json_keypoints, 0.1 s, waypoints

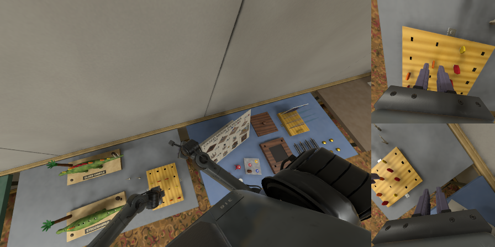R 324 -67 189, 21 21 -96, 71 -70 0, 18. L 192 186 57, 0 0 -100, 96 -29 0, 23. Base. Camera 206 -31 994, 30 -20 -93, -56 -83 0
{"right": {"points": [299.3, -92.5, 303.3, 310.4, -53.4, 188.7, 337.6, -80.5, 188.6]}, "left": {"points": [191.5, 185.9, 177.4, 212.4, 179.5, 57.4, 171.0, 192.3, 57.3]}, "base": [0.0, 0.0, 0.000]}

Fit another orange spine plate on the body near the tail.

{"right": {"points": [298.1, -91.7, 303.1, 310.1, -53.6, 188.4, 337.3, -80.7, 188.6]}, "left": {"points": [191.5, 185.9, 173.8, 212.4, 179.5, 53.9, 171.0, 192.2, 53.8]}, "base": [0.1, 0.5, 0.000]}
